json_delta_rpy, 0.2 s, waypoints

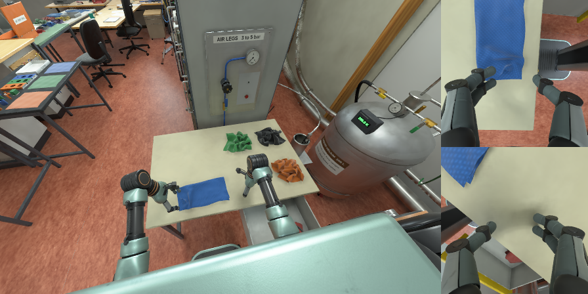R 404 -223 816, -6 4 -100, 77 -64 -7, 62, tips 0 -40 145, 12 39 146, -12 39 146. L 402 135 875, -3 -38 -92, -100 0 3, 62, tips 0 40 146, 12 -39 147, -12 -39 147. Base. Head -12 52. Camera 126 -16 1579, 60 -13 -79, -21 -98 0

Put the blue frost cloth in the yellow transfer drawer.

{"right": {"position": {"x": 1.0, "y": 1.2, "z": 1.8}, "rotation": {"roll": 0.0, "pitch": 0.1, "yaw": -9.4}, "thumb": {"thumb_x": 0.0, "thumb_y": -0.2, "thumb_z": 0.0}, "index": {"index_x": 0.0, "index_y": 0.4, "index_z": 0.0}, "middle": {"middle_x": 0.0, "middle_y": 0.9, "middle_z": 0.0}}, "left": {"position": {"x": 0.0, "y": 0.2, "z": 0.0}, "thumb": {"thumb_x": 0.0, "thumb_y": -0.2, "thumb_z": -0.1}, "index": {"index_x": 0.0, "index_y": -0.3, "index_z": 0.0}, "middle": {"middle_x": 0.0, "middle_y": 0.4, "middle_z": 0.2}}, "base": {"forward": -0.1, "left": -0.1, "turn_left": 0.0}, "head": {"pan": 0.2, "tilt": 0.0}}
